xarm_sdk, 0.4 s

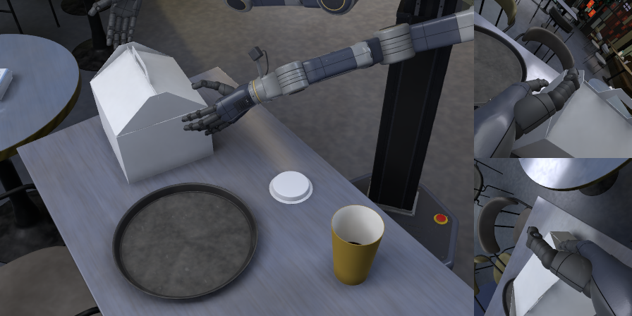R 253 -761 312, 83 46 -30, 6 -61 -79, 37, tips 89 73 75, 22 123 115, -1 127 121, -19 120 117, -33 108 99. L 355 -485 207, -32 -89 -31, -94 24 25, 45, tips 89 -73 74, 28 -129 111, 4 -137 116, -13 -120 116, -44 -107 99. Camera 1340 39 1044, -66 -30 -69, -36 93 -6
right.set_servo_cartesian([253.5, -760.9, 311.9, -111.0, -32.5, -49.2])
right.set_gripper_position(331)
right.move_thumb(89.2, 72.8, 74.9)
right.move_index(21.5, 123.1, 115.4)
right.move_middle(-0.9, 127.3, 121.2)
right.move_ring(-18.8, 119.9, 116.6)
right.move_little(-33.5, 108.5, 99.4)
left.set_servo_cartesian([355.5, -485.4, 206.7, 141.3, -66.3, -68.3])
left.set_gripper_position(397)
left.move_thumb(89.2, -73.1, 74.4)
left.move_index(28.4, -129.4, 110.9)
left.move_middle(4.0, -136.5, 115.8)
left.move_ring(-12.9, -120.3, 116.3)
left.move_little(-43.8, -106.9, 99.4)

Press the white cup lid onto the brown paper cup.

right.set_servo_cartesian([279.4, -722.2, 374.8, -110.3, -39.8, -42.2])
right.set_gripper_position(322)
right.move_thumb(89.1, 73.9, 74.7)
right.move_index(21.6, 123.4, 116.0)
right.move_middle(-1.0, 127.2, 121.2)
right.move_ring(-18.5, 120.6, 116.0)
right.move_little(-33.8, 109.8, 99.0)
left.set_servo_cartesian([366.4, -436.2, 189.8, 165.1, -56.9, -98.1])
left.move_index(28.1, -130.2, 110.8)
left.move_ring(-13.2, -120.8, 115.7)
left.move_little(-43.2, -106.8, 99.1)
